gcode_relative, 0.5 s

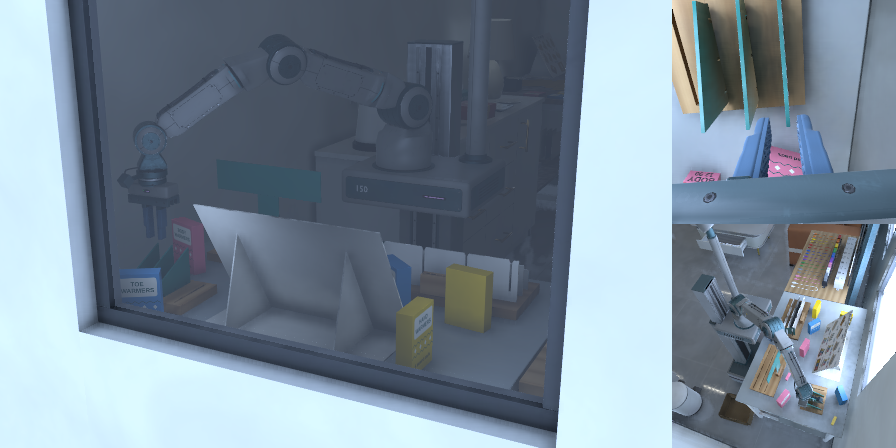R 602 -388 914, 0 0 -100, 5 -100 0, 22. Base. Camera 2084 879 1507, -84 -45 -29, -47 88 -1

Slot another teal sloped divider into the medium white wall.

M100 (base) 30.3 0.0 -0.2
